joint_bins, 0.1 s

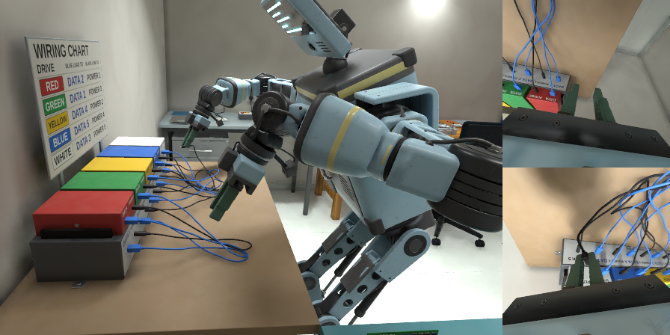R joints 121 65 -98 109 80 -57 20, 565 -298 935, 44 23 -87, -47 89 0, 11. L joints 103 87 -65 131 76 -78 45, 451 391 1003, 49 1 -87, 0 100 1, 28. Torso joints 401. Base. Camera 458 948 1288, -11 -93 -34, -99 10 5

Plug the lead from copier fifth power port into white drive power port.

129 119 124 126 114 120 163 0 127 128 127 128 127 129 128 64 130 128 128 128
